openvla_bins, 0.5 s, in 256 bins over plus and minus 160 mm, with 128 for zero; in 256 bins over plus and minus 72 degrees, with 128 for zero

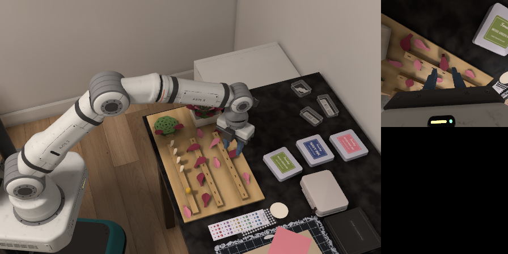R 137 67 1510, -1 68 73, 80 45 -40, 36. Base. Camera 1258, -2 -65 -76

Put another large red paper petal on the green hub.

127 137 137 128 128 128 83 128 128 128
